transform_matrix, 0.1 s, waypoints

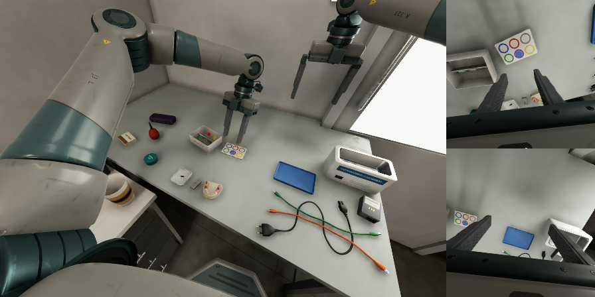R 725 -128 1059, 0 0 -100, 0 -100 0, 128. L 591 134 910, -25 11 -96, -39 -92 0, 59. Camera 133 25 1318, 67 22 -71, 31 -95 0
right matrix: 1.000 0.000 -0.002 0.725 0.000 -1.000 -0.001 -0.128 -0.002 0.001 -1.000 1.059; gripper: 0.128
left matrix: 0.886 -0.387 -0.255 0.591 -0.372 -0.922 0.108 0.134 -0.277 -0.001 -0.961 0.910; gripper: 0.059

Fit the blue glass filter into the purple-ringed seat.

right matrix: 1.000 0.000 -0.001 0.725 0.000 -1.000 -0.001 -0.127 -0.001 0.001 -1.000 1.059
left matrix: 0.883 -0.386 -0.269 0.591 -0.369 -0.923 0.114 0.134 -0.292 -0.001 -0.957 0.913
